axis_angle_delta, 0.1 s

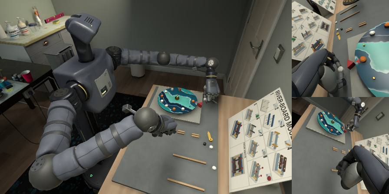R 507 -212 186, 0 0 -100, 34 94 0, 0, tips 21 44 80, 17 48 124, 6 44 75, -10 40 66, -23 39 60. L 675 202 62, -10 -3 -99, -35 94 0, 4, tips 18 -32 106, 18 -59 108, 7 -44 65, -10 -42 58, -21 -41 53. Base. Camera 609 -623 742, -28 72 -64, 95 32 -5

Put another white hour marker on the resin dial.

right position: 0.0 0.1 0.0; thumb: 0.0 0.0 0.0; index: 0.0 0.0 0.0; middle: 0.0 0.0 0.0; ring: 0.0 0.0 0.0; little: 0.0 0.0 0.0
left position: -4.1 2.2 0.8; rotation: -0.38 0.92 0.04 0.2; gripper: 0.2; thumb: 0.0 -0.2 0.0; index: 0.1 0.4 -0.1; middle: 0.0 0.0 0.1; ring: 0.0 0.0 0.0; little: 0.1 0.0 0.0
